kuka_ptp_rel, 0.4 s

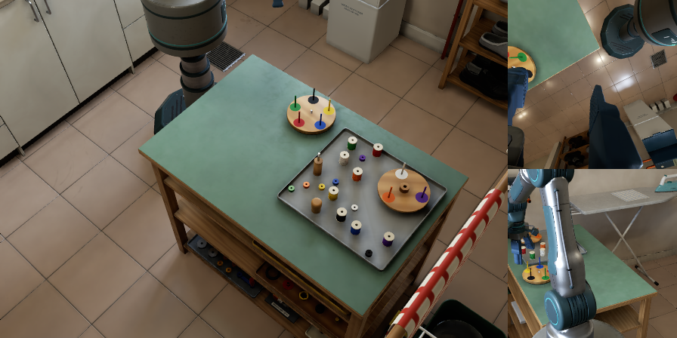R joints 39 10 118 0 52 -39, 363 -271 1117, 0 0 -100, 0 100 0, 90. Torso joints 247. Base. Camera 234 -1904 2331, 0 58 -81, 100 -6 -4

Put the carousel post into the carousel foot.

PTP_REL {A1 -0.10, A2 0.05, A3 -0.05, A4 -0.04, A5 0.01, A6 0.13}
SET_base({forward 16.5, left 7.7, turn_left -1.58})
